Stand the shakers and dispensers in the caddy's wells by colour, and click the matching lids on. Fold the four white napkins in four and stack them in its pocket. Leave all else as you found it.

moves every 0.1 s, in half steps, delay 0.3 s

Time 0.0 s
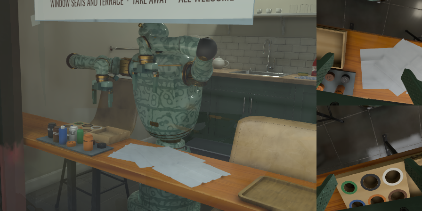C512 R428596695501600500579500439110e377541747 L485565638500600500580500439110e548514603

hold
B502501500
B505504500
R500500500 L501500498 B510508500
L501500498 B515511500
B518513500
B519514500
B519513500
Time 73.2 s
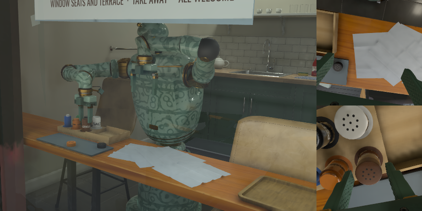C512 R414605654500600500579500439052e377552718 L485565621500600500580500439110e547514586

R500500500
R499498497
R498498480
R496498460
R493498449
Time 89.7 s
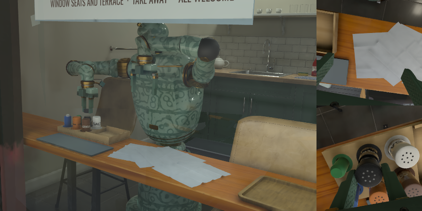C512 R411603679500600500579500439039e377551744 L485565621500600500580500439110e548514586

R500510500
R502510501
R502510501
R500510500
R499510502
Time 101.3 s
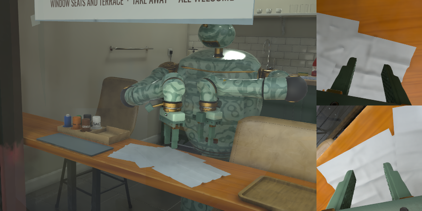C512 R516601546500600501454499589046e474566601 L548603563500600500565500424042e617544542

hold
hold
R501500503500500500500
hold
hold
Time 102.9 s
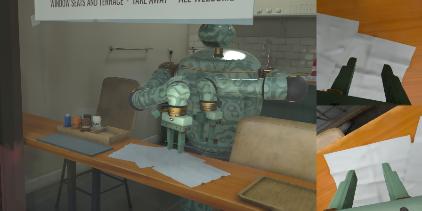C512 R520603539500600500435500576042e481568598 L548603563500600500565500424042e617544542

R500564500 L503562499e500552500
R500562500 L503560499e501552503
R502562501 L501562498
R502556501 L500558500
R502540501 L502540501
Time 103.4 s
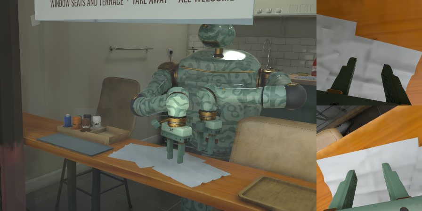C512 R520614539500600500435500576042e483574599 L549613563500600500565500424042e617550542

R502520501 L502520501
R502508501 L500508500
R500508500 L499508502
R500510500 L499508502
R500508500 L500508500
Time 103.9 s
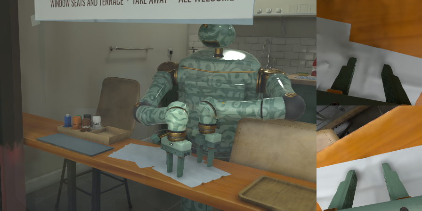C512 R520625539500600500435500576042e486582602 L549624563500600500565500424042e617560543

R499508502
L502502501
hold
hold
R499506502
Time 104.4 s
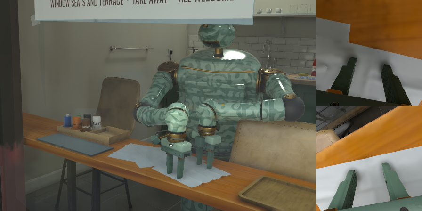C512 R520625538500600499435501576042e486583602 L549626563500600500565500424042e617561543

R499504502502502501494 L500502500500500500494
hold
R499504502502500501500
hold
hold
R499504502502500501494 L500500500502500501494
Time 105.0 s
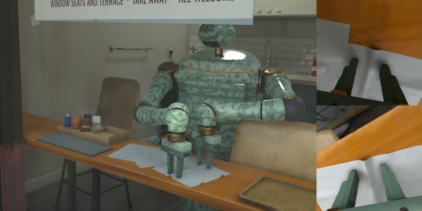C512 R520625538500600499435501576036e486583602 L549626563500600499565499424036e617561543

hold
L500502500500500500500
hold
R499504502500500500494 L500502500500500500494
hold
R499504502502500501500
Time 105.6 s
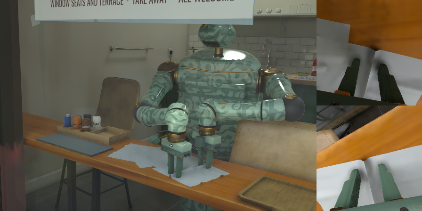C512 R520625538500600500435500576030e486583602 L549626563500600500565500424030e617561543

hold
R499504502502500501494 L499500502500500500494
hold
hold
hold
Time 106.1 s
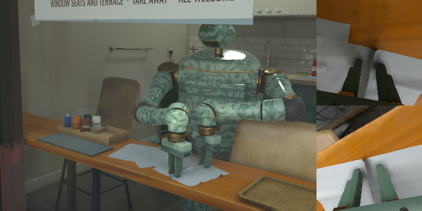C512 R520625538500600500435500576018e486583602 L549626563500600500565500424018e617561543

R499504502500500500494 L500500500500500500494
hold
hold
hold
hold
hold
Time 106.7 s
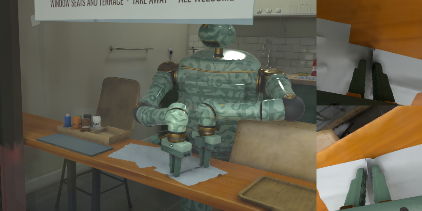C512 R520625538500600499435501576012e486583602 L549626563500600500565500424012e617561543

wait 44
R499504502502500501495 L500500500500500500496
hold
L500500500500500500497
hold
R499504502500500500495
hold
hold
hold
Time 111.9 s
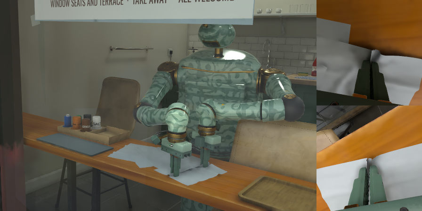C512 R520625538500600500435500576005e486583602 L549626563500600500565499424002e617561543

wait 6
L500502500
hold
hold
R499492502 L500492500
R499482502 L502480501
R499472502 L502472501
R501470503 L502470501
R500464500 L500466500
R501456498 L500458500
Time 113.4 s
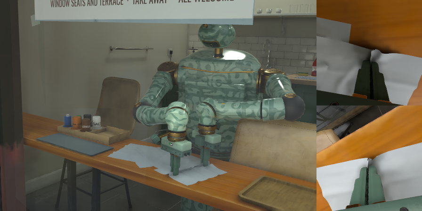C512 R520624538500600500435500576002e486582602 L549624563500600500565500424002e617559543

R502454501 L502454501
R502454501 L502454501
R500454500 L500456500
R500454500e496472491 L499456502e500474500
R499454502e497474493 L501456503
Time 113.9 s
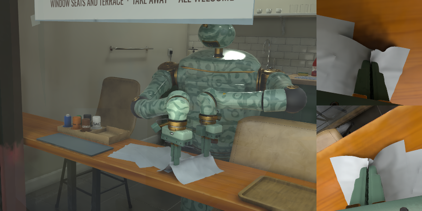C512 R520614538500600500435500576002e483576600 L549614563500600499565500424002e617552542

R502456501 L502458501
R500472500 L502472501
hold
hold
hold
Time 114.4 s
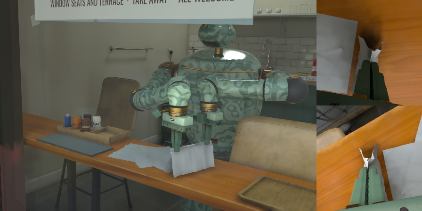C512 R520602538500600500436500576002e482567597 L549602563500600500565500424002e618544542

hold
hold
hold
hold
hold
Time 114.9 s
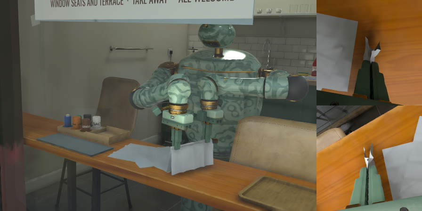C512 R520601538500600500436500576002e482567597 L549601563500600500565500424002e618543542

hold
hold
hold
hold
hold
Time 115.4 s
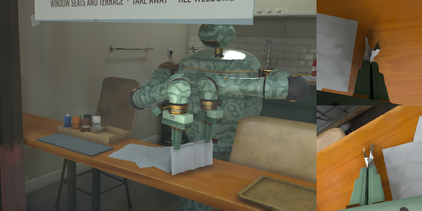C512 R520601538500600500436500576002e482567597 L549601563500600500565500424002e618543542

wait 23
R520498494 L519498493
R538498483 L536498482
R547498480 L546498479
R547498480 L545498480
R546498481 L545498480
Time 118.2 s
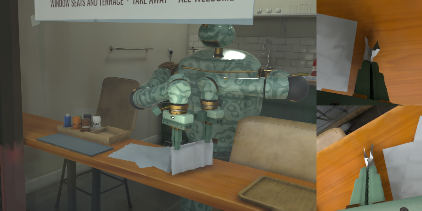C512 R521601538500600500436500577002e483566596 L550601562500600500565500424002e619543542

R545498480 L545498480
R545498480 L545498480
R546498481 L545498480
R545496480 L545498480
R542498481 L542498481e546510509
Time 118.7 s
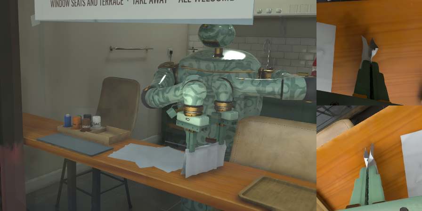C512 R535601531500600500436500576002e499563591 L564601556500600500565500424002e636543542

R525498489 L525498489
R508498498
L499498502
R499500502501500498500
R502498501
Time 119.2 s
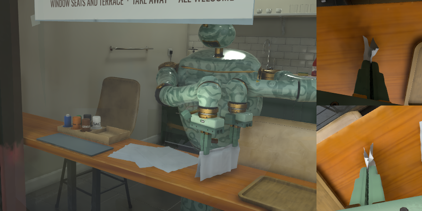C512 R544600527499600500436500576002e509560589 L573601551500600500565500424002e645545544

R502498501
hold
hold
hold
hold
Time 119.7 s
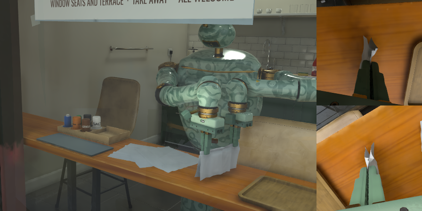C512 R544600527500600500436500576002e509560589 L573601551500600500565500424002e644545544

L499498502
hold
hold
hold
hold
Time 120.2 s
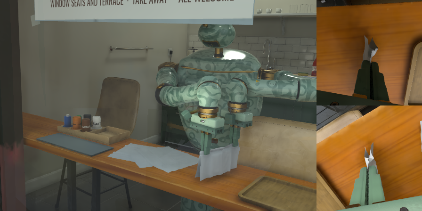C512 R544600527500600500436500576002e509560589 L573601551500600500565500424002e644545544

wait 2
R496506507 L496506507
R491512511 L493512512
R487516513 L489516514
R489516514 L489516514
R487516518497500498500 L488516516497500498500
R483514520495500497500 L486514519493500496500
R479514523494500494500 L483514525494500494500
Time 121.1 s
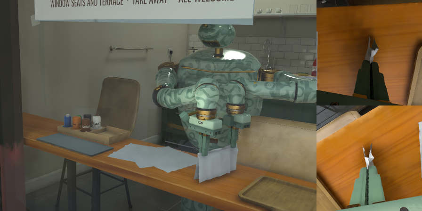C512 R542603529500600500435500576002e505564590 L571603554500600500565500424002e642546543

R481514524494500494500 L484514523492500493500
R482516522492500493500 L482516522491500492500
R482518522491500492500 L482518522491500492500
R482520522489500491500 L482520522491500492500
R482520522489500491500e468548534 L484520523489500491500
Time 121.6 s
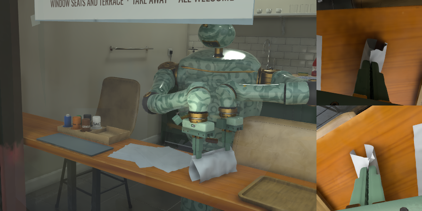C512 R538607535505600494436507576002e493573595 L567608559505600494565492424002e631546542

R483522520489500491500e471548536 L485518521487500490500
R486522519489500491500 L486518519487500490500
R486520519487500490500 L487520518487500490500
R484520518487500490500 L487520518487500490500
R485518517487500490500 L488518516487500490500
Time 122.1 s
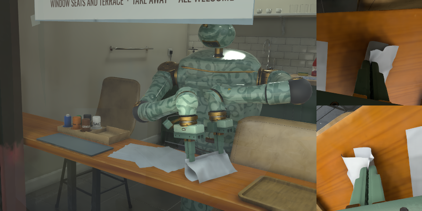C512 R534612540512598485436519575002e485583602 L563613564513598485563480425002e619545542

R489518514488500488500 L490516517487500490500
R491516515488500488500 L491514515487500490500
R491516515487500490500 L490514513487500490500
R490514513489500491500 L491512511489500491500
R491512511489500491500 L494510510489502491500
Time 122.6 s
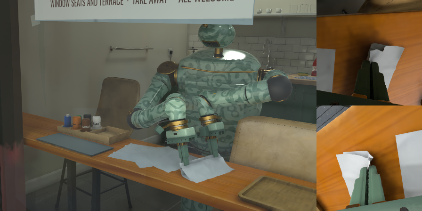C512 R530618544522594474439534572002e478593613 L559618568522594474561466429002e603544544

R494512510489500491500 L494510510489500491500e458504519
R494510510491502492500 L492510509491500492500
R497506505493500496500 L496506507494500494500
hold
hold
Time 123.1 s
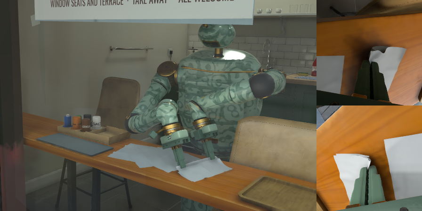C512 R528621547531588464443547567002e475601624 L556622571530588464557453433002e590543549

hold
hold
R498498503500500500520 L499498502500500500520
R497496505500500500522 L498496503500500500522
R496492507 L495494509
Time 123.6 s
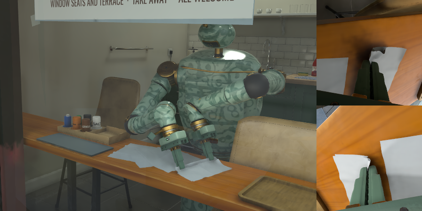C512 R527622548532587462444550566002e475603627 L556622572532586462556450434002e587543551

R494490510 L493490512
R491488511 L493488512
R491486511502500501510 L491486511502500501510
R489470514509500508500 L489470514509500508500
R489452514517500515503 L488454516517500515503
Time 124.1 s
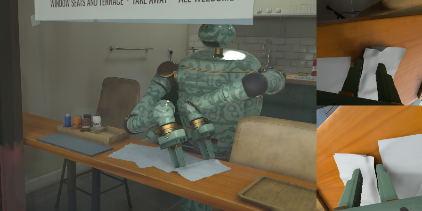C512 R526621549532587462444550566024e473602627 L555621573532586462556450434024e586542552

R498448503524500519500 L496452507524500519500
R509456494527500521503 L506458494529500522500e587512461
R512456488529500522500 L509462489529500525500
R512456488530500523500e527410425 L511462490528500524505
R511454490529498525500 L510458492528500524500
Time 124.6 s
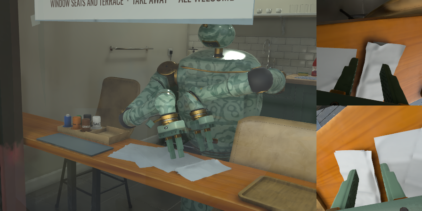C512 R524611552522594474439534572040e470587615 L552611576522594474561466428037e597539547

R511458490526498523500 L508462491527500521500
R507472492515500514500 L507476492518500513500
R501488498505500503503
hold
hold
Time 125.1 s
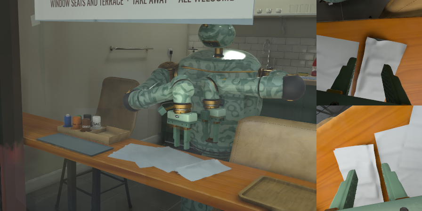C512 R526602549502600498435503576040e476568601 L555602573502600497564497424042e617543542

L500498500
hold
hold
hold
hold
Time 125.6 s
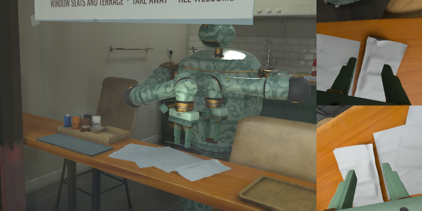C512 R526601549500600500435500576043e477565599 L555601573500600500564500424042e619544542

R508500502500516500500 L530496490499512502505
R514502504500530500500 L558492477499524502510
R519502504499534502500 L572490474500528500500e583514501
R519502504499534502500 L569490474500530500504
R516502505500536500500 L568490473500530500500
R516500505500536500500 L570490473499530497505
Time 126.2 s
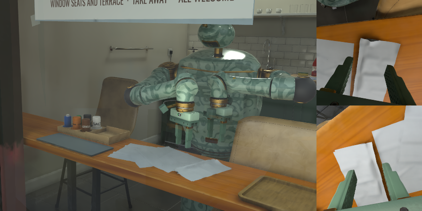C512 R527601549501600500444500583043e477564599 L561600570499600500558500418052e627544541

R516502505500534500500e508496495 L570492473499528497500
R516502505500534500503 L569492471500528500505
R517502506501534498500 L568490473500530500500
R517502506500534500500 L569490471498530499504
R516502505500536500500 L569490471498528499500
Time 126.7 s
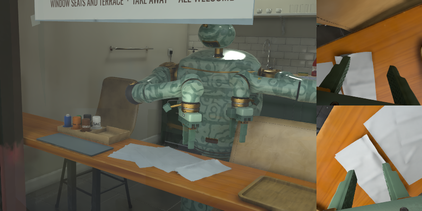C512 R532602550500600499474500597043e478562598 L580598563500600500533500406061e650547545

R516502505500534500500 L564490476498526499500
R517502503500534500500 L542494485500516500500
R516502505500534500500 L514498497501506498500
R516502505500536500500
R516502505500536500500e509496496
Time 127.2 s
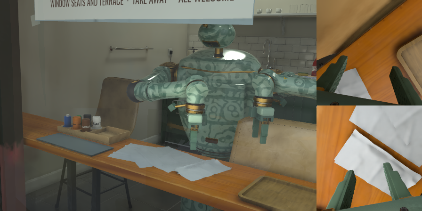C512 R537603551500600500510500600046e480558596 L600595555499600500505500400070e672549557

R517500503500534500500
R516502505500534500500
R516502505500536500500 L500500500
R516502505500534500503
R517502506500534500500
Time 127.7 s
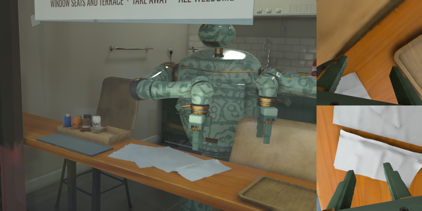C512 R541604552500600500539500592046e482556595 L600595555500600500504500400070e672548557

R517502503500534500500
R516502505500534500500
R516502505500532500500
R510500503500520500500
hold
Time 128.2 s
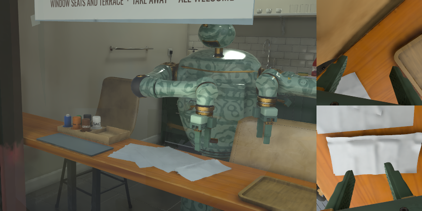C512 R545605553500600500567500574049e484553594 L600595555500600500504500400070e672548557

hold
R501522503
R501544503
R501554503
R500554504e501546505
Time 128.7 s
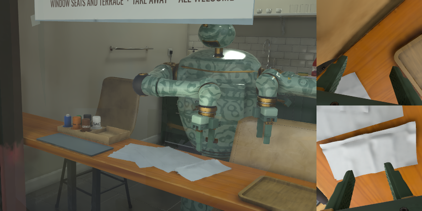C512 R547606553500600500578500563049e486553593 L600595555500600500504500400070e672548557

R500552504
R501550503
R501534503
R501516503
R500508500
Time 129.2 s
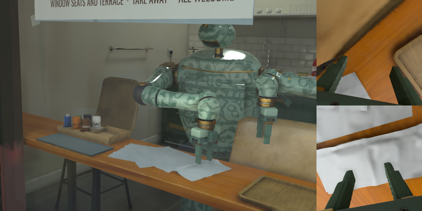C512 R547619554500600500577500563049e486562594 L600595555500600500504500400070e672548557

R500508500
R500510500
R499508502
R501504503500502500497
R502500501500502500509
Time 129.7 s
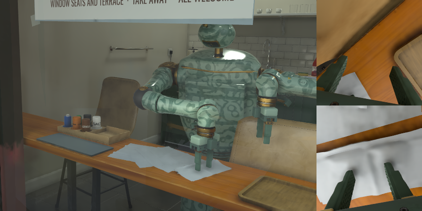C512 R547625554500600500577500563049e487566595 L600595555500600500504500400070e672548557

R500500500
hold
hold
hold
R499504502
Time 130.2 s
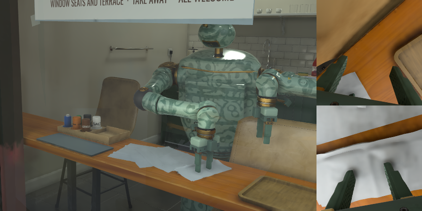C512 R547626554500600500578500563048e487567595 L600595555500600500504500400070e672548557

R499506502
hold
hold
R499506502500500500495
R499504502500500500490
hold
R502504501502500501495
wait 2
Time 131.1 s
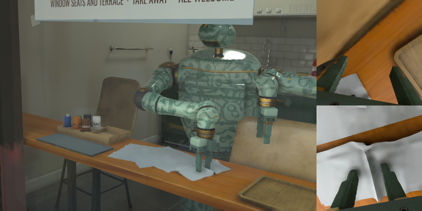C512 R547626554500600499578500563038e486567595 L600595555500600500504500400070e672548557

hold
R499504502500500500495
hold
hold
hold
